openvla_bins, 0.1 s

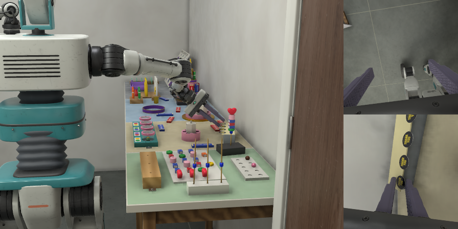R 227 35 1884, 78 62 5, -61 75 27, 22. L -655 -172 1691, 0 97 24, 99 -3 12, 128. Base. Camera 556, 0 -97 -24

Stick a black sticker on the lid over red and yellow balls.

128 125 127 128 128 128 34 128 128 128 128 128 128 255 128 128 128
